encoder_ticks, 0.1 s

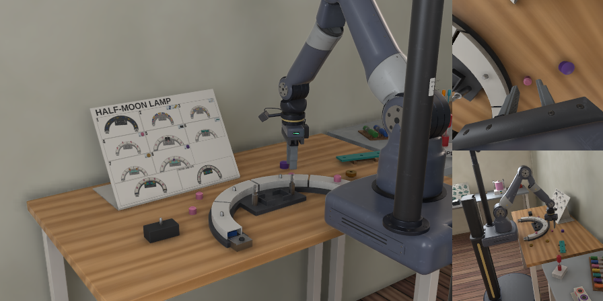R joints 1 46 97 0 37 -61, 482 -5 51, 0 0 -100, 87 -49 0, 38. Torso joints 581. Base. Camera -697 984 612, 80 -51 -32, -55 -84 -1
2057,2572,3147,2051,2473,1349,38,581,0,0,2048

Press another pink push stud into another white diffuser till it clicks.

2057,2574,3148,2051,2470,1350,38,580,0,0,2048
